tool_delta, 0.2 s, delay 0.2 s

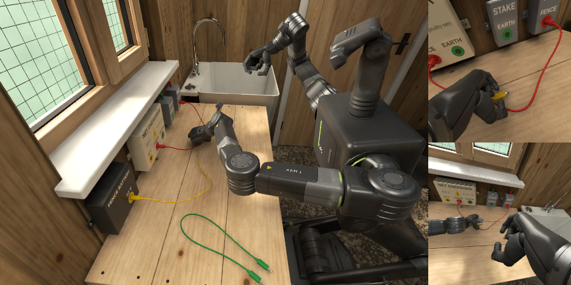R 159 339 863, -19 93 -32, -86 0 52, 13, tips 17 27 107, 17 66 108, 6 44 74, -10 40 66, -22 39 59. L -68 643 831, 4 91 41, 99 0 -12, 13, tips 17 -27 106, 17 -67 108, 6 -43 74, -10 -40 66, -21 -39 60. Base. Camera 641, 0 62 79, 100 1 0

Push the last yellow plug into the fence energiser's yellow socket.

R500500500500500500499t499500500i500500500m500500500r500500500l500500499 L499500503500500500499t501500500i500500500m500500500r500500500l500500499 B500500500
